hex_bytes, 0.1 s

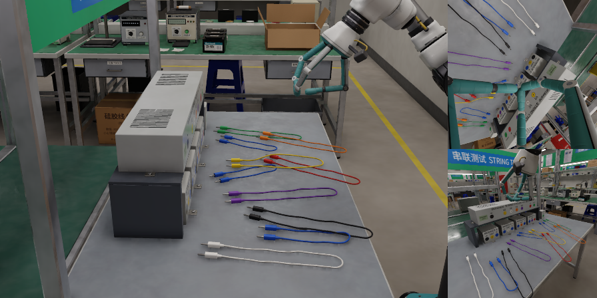R 173 355 1143, -58 81 3, -81 -58 4, 5, tips 0 -16 168, 5 1 185, -5 0 185. Base. Camera 1460, 0 40 92, 100 0 0

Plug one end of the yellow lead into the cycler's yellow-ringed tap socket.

800800800800800800F538008008008248108277E1812826800800800
